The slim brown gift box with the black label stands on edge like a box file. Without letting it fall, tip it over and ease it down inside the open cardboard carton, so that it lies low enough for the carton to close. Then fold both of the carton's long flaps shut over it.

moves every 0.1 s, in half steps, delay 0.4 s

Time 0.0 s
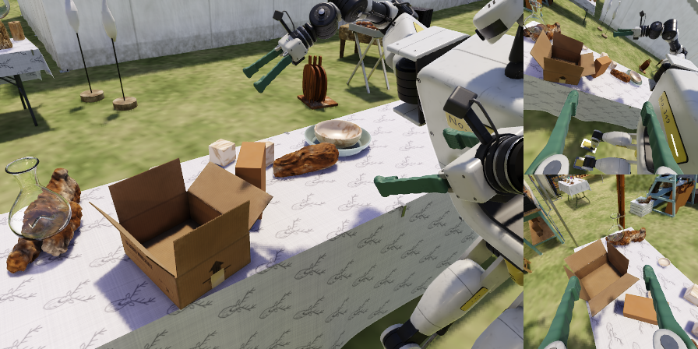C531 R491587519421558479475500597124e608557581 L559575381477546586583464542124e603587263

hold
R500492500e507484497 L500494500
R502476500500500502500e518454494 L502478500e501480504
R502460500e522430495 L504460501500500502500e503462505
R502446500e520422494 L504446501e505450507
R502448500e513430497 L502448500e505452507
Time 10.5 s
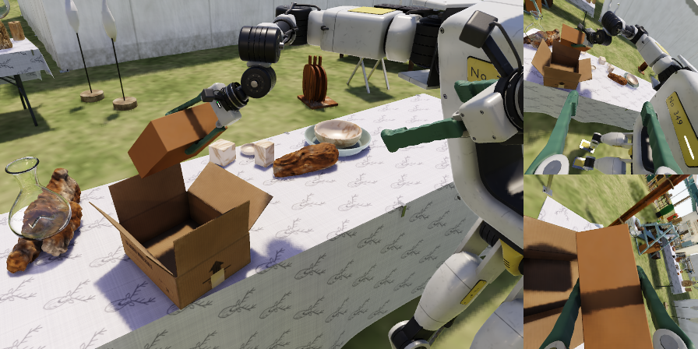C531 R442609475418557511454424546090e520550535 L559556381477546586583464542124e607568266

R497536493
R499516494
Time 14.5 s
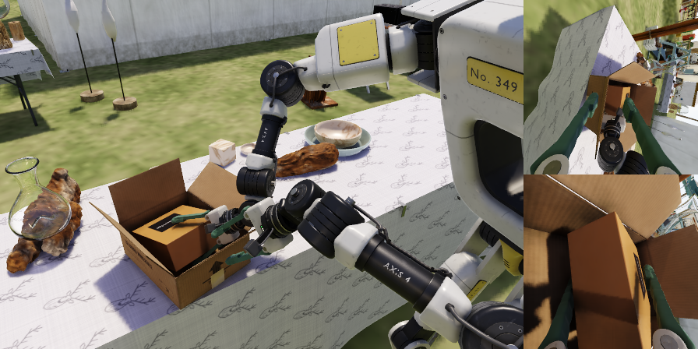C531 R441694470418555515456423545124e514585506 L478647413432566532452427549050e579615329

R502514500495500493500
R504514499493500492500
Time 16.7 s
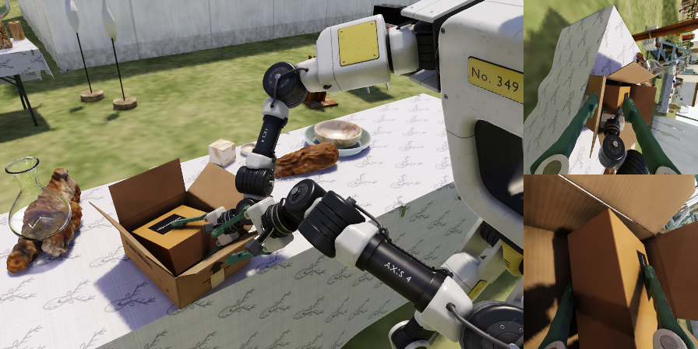C531 R441696470420559513453426548124e516587508 L478647413432566532452427549050e579615329

R491454512
R492454508498500498500
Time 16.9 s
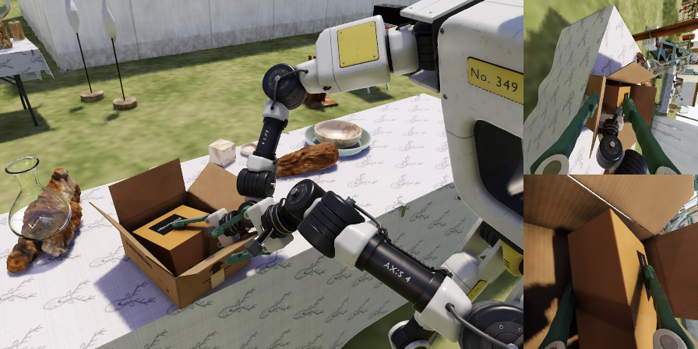C531 R441695470419556514455423545124e515586509 L478647413432566532452427549050e579614329

R492450507497500497500
R492448508495500497500
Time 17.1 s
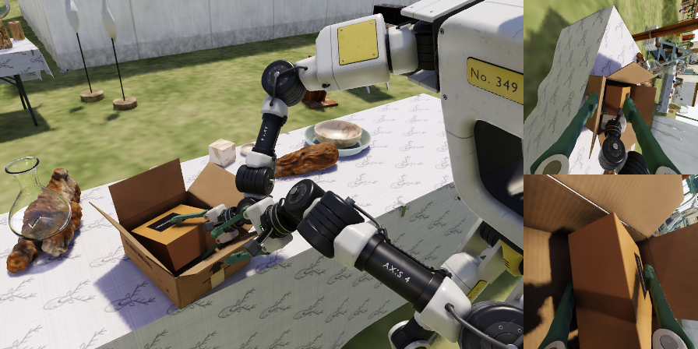C531 R440690471418556515455423545124e515583512 L478646413432566532452427549050e579614329

R494452511495500495500
R497458505495500495500
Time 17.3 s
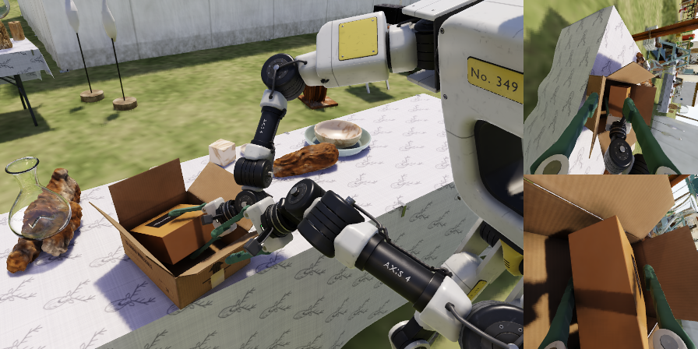C531 R439685472418556514455423545124e515580514 L478647413432566532452427549050e579614329

R503466497
R511476488498500498500
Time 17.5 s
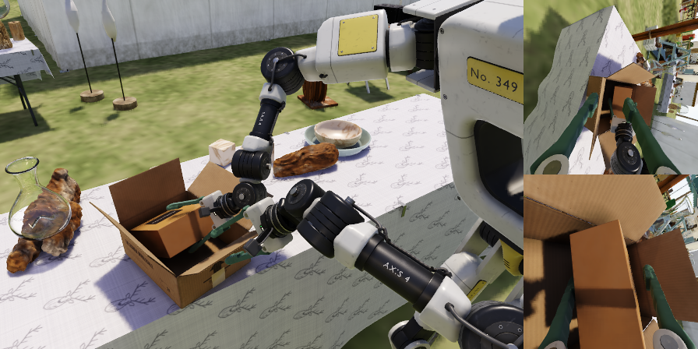C531 R438680473419557514455424546124e515576518 L478647413432566532452427549050e579614329

R513480487 L500500500
R510488490
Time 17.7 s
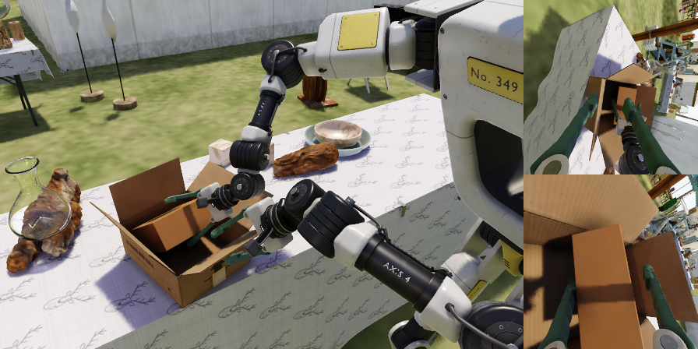C531 R437675474420558513453425547124e515573521 L478647413432566532452427549050e579614329

hold
hold
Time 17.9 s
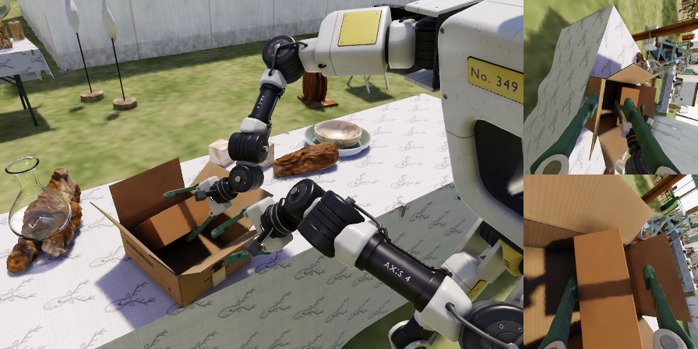C531 R438671473420559512453426548124e515572523 L478647413432566532452427549050e579614329

hold
R505518495503500503500
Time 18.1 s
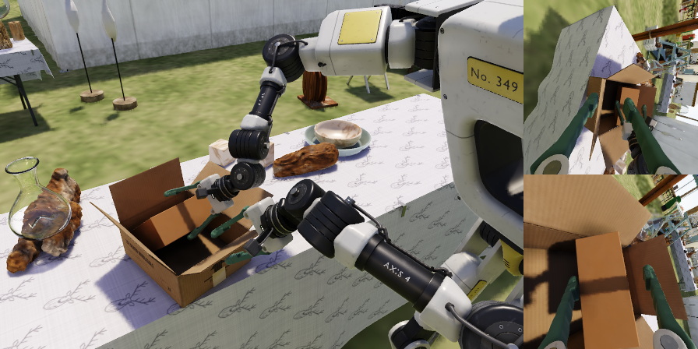C531 R439669472420559512452426548124e516571523 L478647413432566532452427549050e579614329

R510536490505498505500
R513546488505498505500
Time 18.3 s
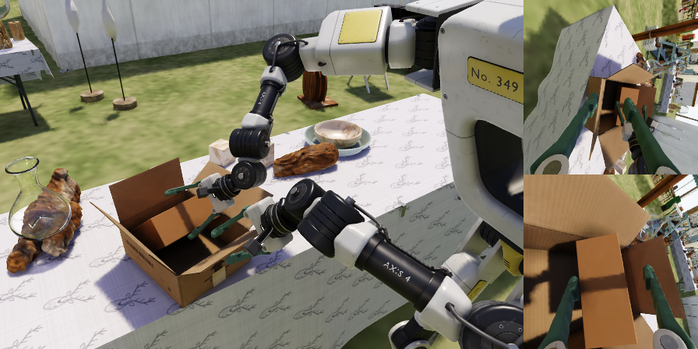C531 R439669472421559512452426548124e516572523 L478647413432566532452427549050e579614329

R505544495505498505500
R503544497505498505500
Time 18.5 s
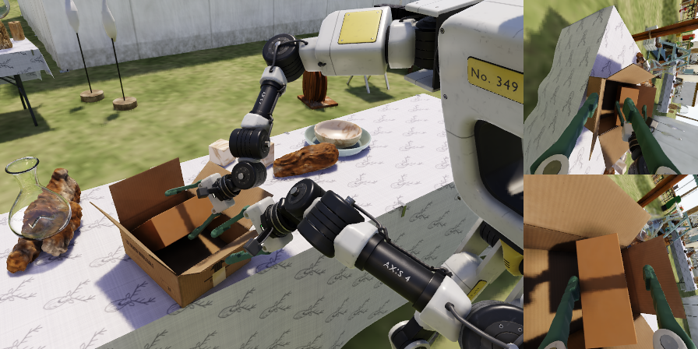C531 R439669472420559512453426548124e515572522 L478646413432566532452427549050e579614329

R500542502507500506500
R500540502507500506500
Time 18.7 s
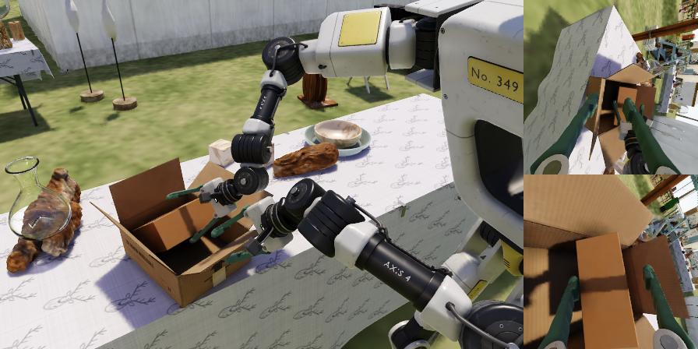C531 R441674470419558513453425546124e515575519 L478647413432566532452427549050e579614329

R500540502505500505500
R497534503
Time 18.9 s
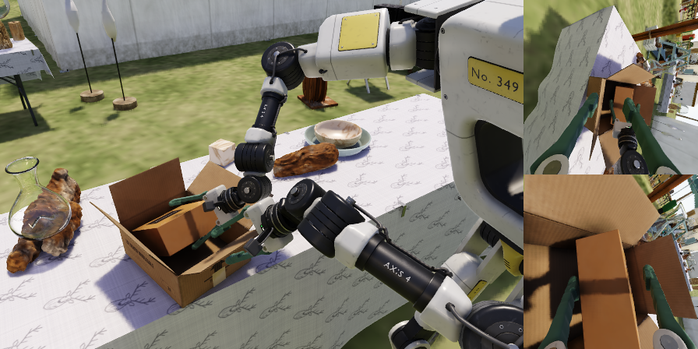C531 R442679469418556513454423545124e514578515 L478647413432566532452427549050e579614329

R496532507498500498500
R494530509495500495500
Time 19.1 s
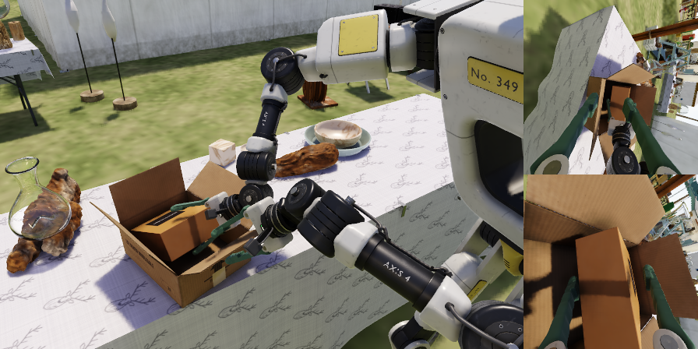C531 R442683469417554515456421543124e514581512 L478646413432566532452427549050e579614329

R494530509495500495500
R496530509495498493500
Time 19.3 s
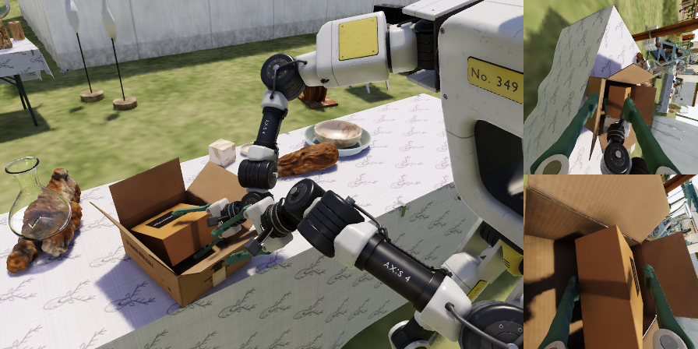C531 R442687469416552515458420542124e515584509 L478647413432566532452427549050e579614329

R496528507493498492500e509516514
R497518505493500494500e508514518
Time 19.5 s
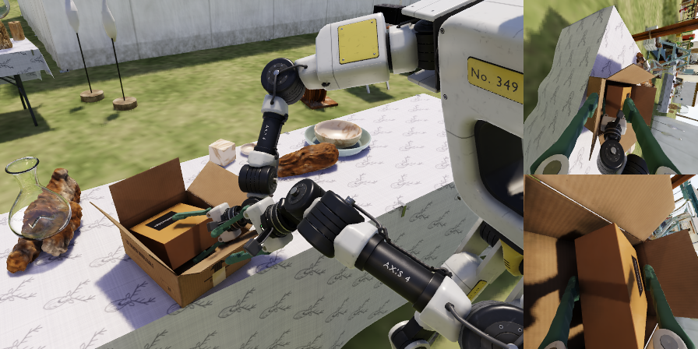C531 R442691470417554515457421543124e515585509 L478646413432566532452427549050e579614329

R502510502
R503504497497500497500
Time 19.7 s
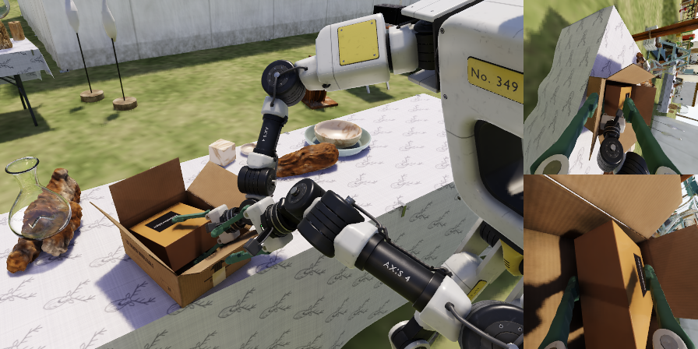C531 R441694471418556514455422544124e515586508 L478646413432566532452427549050e579614329

R503500495
R505500495497500497500
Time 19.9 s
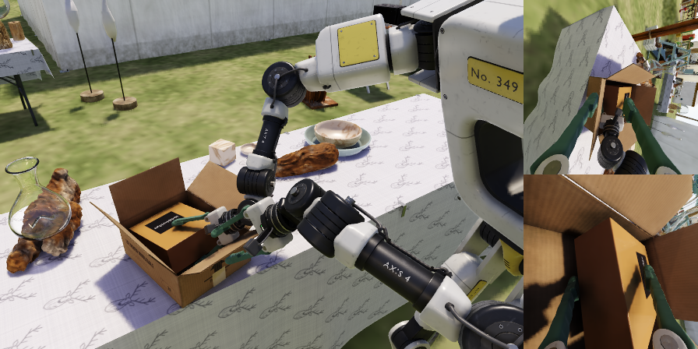C531 R441697471420558512453425546124e516588510 L478646413432566532452427549050e579614329

R505502495497500497500
R505502497497500497500
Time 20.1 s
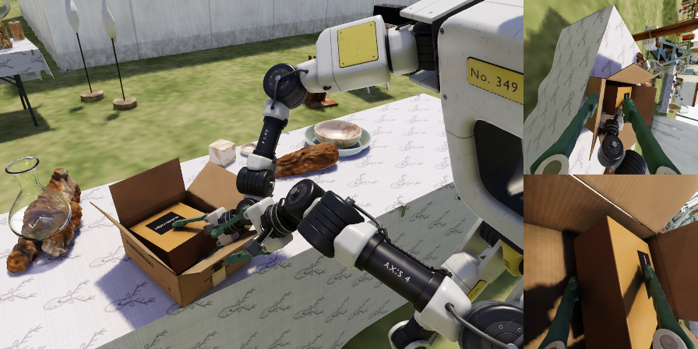C531 R441698471420559512453426547124e516588511 L478647413432566532452427549050e579614329

R505500495497500495500
R508500493492500492500
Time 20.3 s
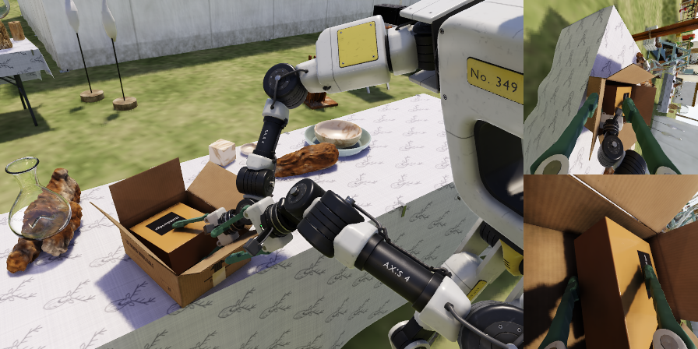C531 R441698471420560511452427548124e516588511 L478647413432566532452427549050e579614329

R508500493488500489500
R505500495492500492500
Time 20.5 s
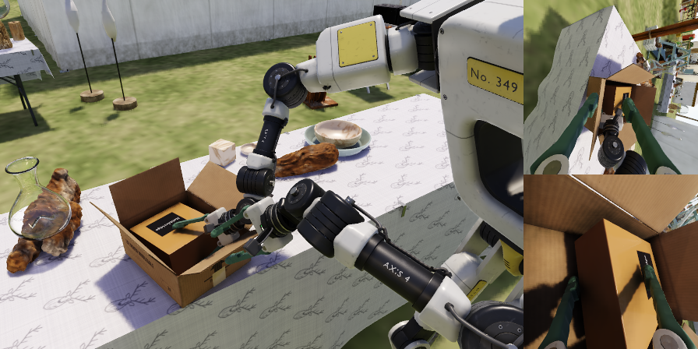C531 R442698470421561510451428549124e516587511 L478647413432566532452427549050e579614329

hold
hold
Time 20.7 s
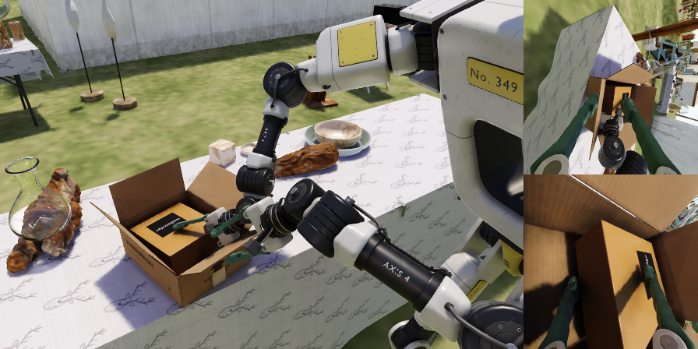C531 R442699470423563509449430550124e516587513 L478647413432566532452427549050e579615329

hold
hold
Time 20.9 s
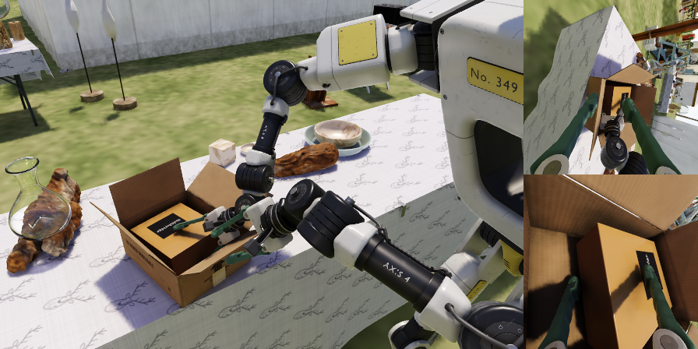C531 R443698469425566506447434553124e517586514 L478646413432566532452427549050e579614329

hold
R500500502
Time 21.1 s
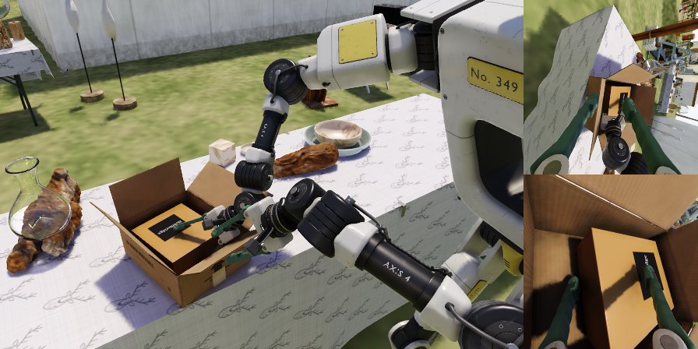C531 R443699469425566506446435553124e517586514 L478647413432566532452427549050e579615329

R500502502
hold
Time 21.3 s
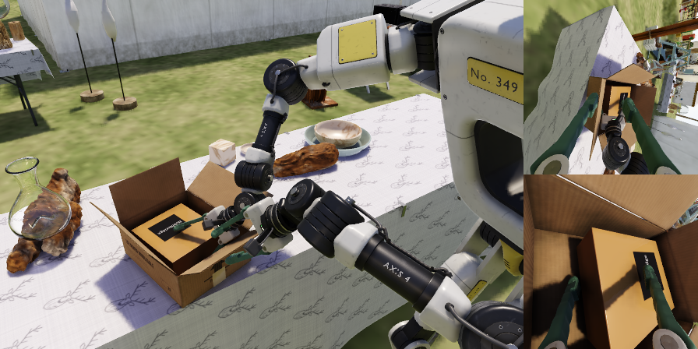C531 R443699469426566506446435553124e517586514 L478647413432566532452427549050e579615329

hold
hold
R502454498 L486530509503498503497
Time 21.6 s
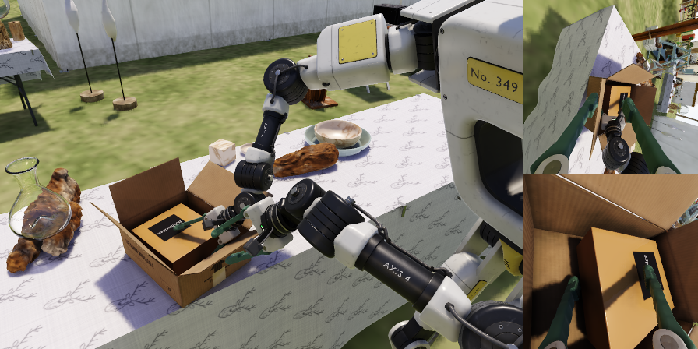C531 R443699469425566506446435553124e517586514 L478647413432566532452427549050e579614329

R503410497 L470560516505498503496
R496392491502500498500 L465572519505498505500
R490400488504496499500 L466570517505498507488
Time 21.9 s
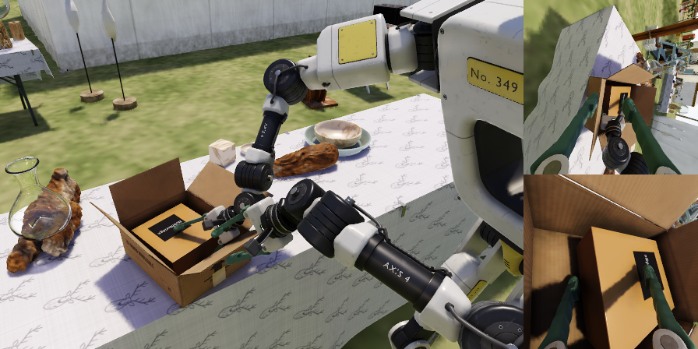C531 R443699469425566506446435553124e517586514 L478647413432566532452427549050e579614329

R468410477508492500500 L466562517
R450420468515488499500 L466550515503500503479
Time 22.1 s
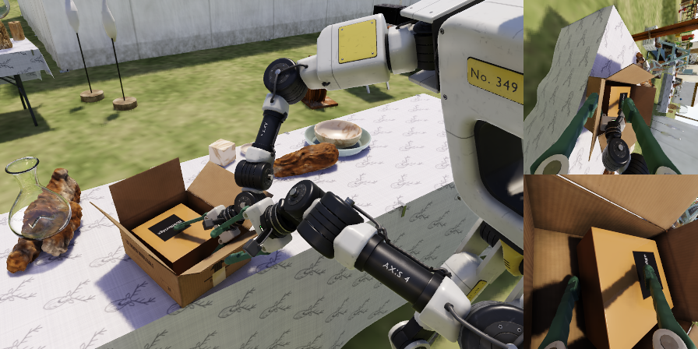C531 R443693469425566506446435553124e516581519 L476651414431565533452426548050e579615331

R436428455517484498500 L472534514
R428430456519482498500 L480524508500500502472
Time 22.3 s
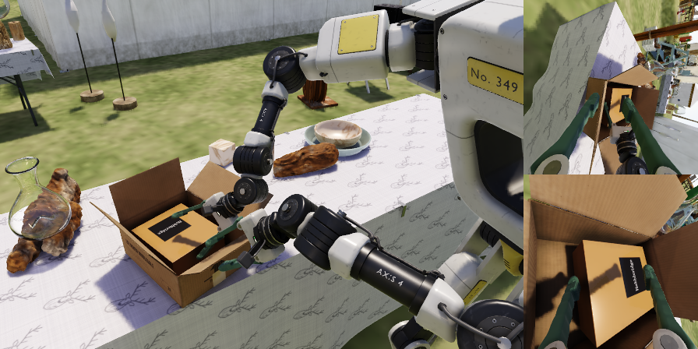C531 R443682468426567506445434552124e516575522 L472658416430563533453424546044e579616333

R428432454521482498500 L489510506
R428432454521482498500
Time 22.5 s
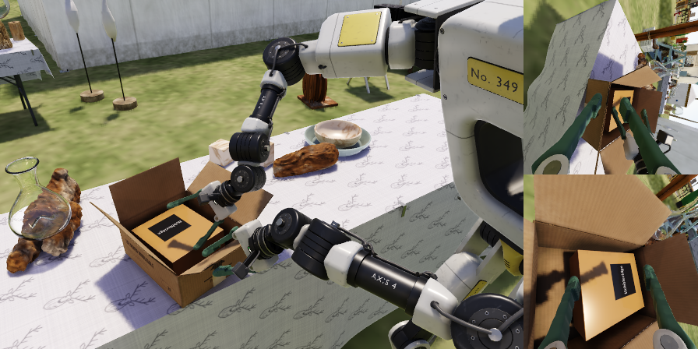C531 R439672465425566505444433548124e514571520 L468664418429562534454423545033e578616337

R428434454519480498500
R428434456519480498500
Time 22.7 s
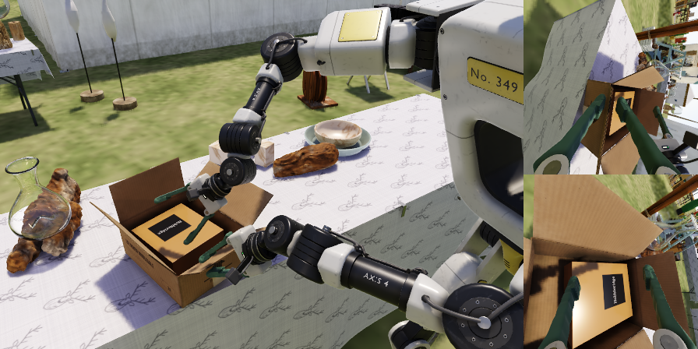C531 R432665460426567505440430539124e512567515 L465668419429561534455423545015e577615340

R428434456519482498500
R429438452516484500500 L500500500
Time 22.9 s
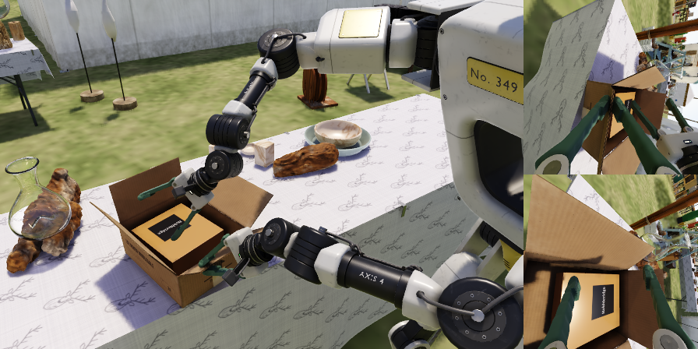C531 R424658455426567505437428530124e510563509 L464669420429561534455423545002e577615340

R435458451512488501500
R441480450508492500500
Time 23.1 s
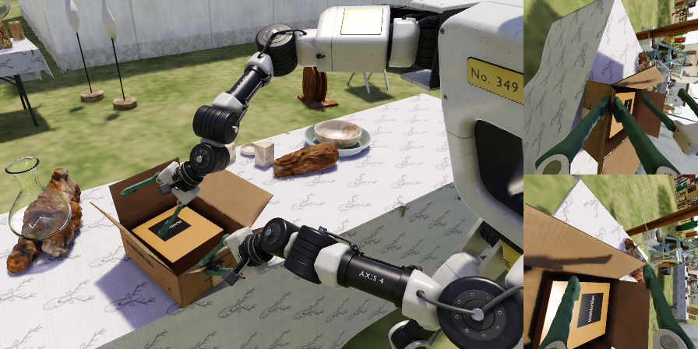C531 R416650451426567504435427520124e509560502 L464669420429561534455423545002e577615340

R449500454
R461520463
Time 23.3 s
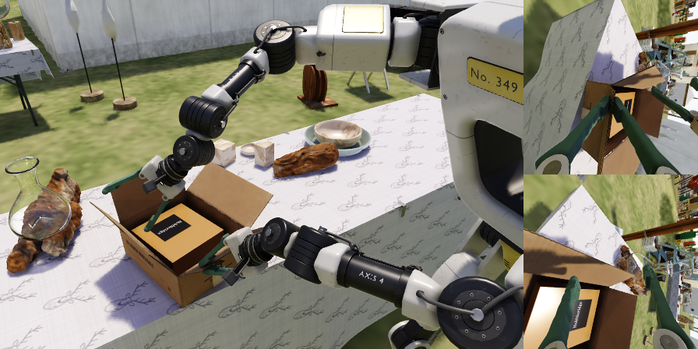C531 R409643446426567504433426510124e508557494 L464669420429561534455423545002e577615340

R471540471
R485546484
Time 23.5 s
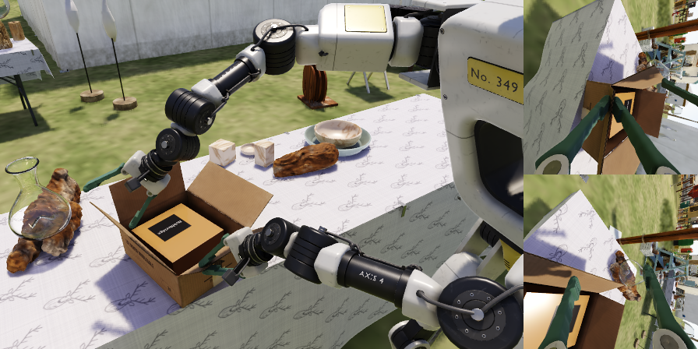C531 R402640440426567504433426504124e508558484 L464669420428561534455423545002e577615340

R503542503
R518524522
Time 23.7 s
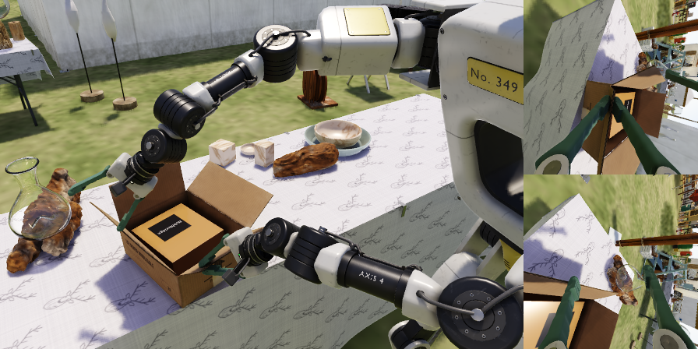C531 R397640435426568504433426503124e509561475 L464669420428561534455423545002e577615340

R529496535
R538476541
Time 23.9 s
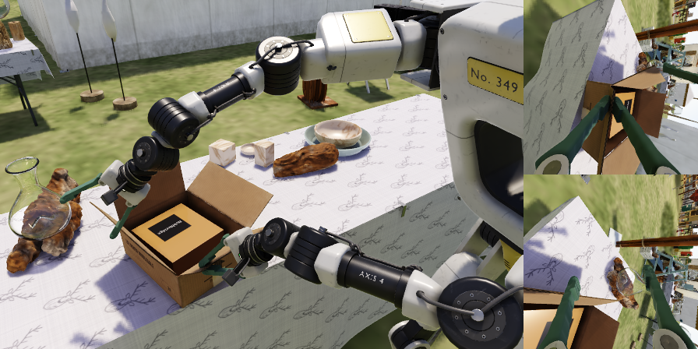C531 R394644432426568504432426503124e511567468 L464669420428561534455423545002e577615340

R547476547
R552484550
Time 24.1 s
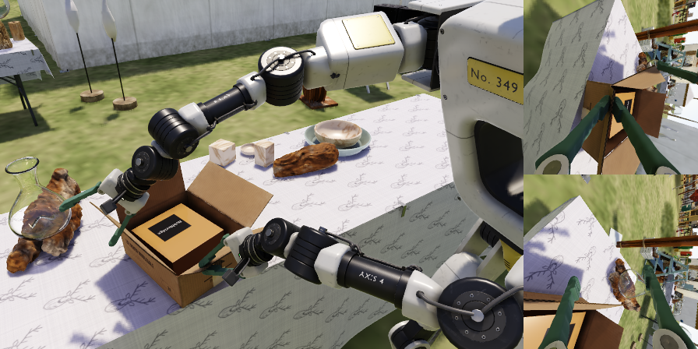C531 R395648433426567504433426503124e510567472 L464669420428561534455423545002e577615340

R559500560
R562518563e508480586
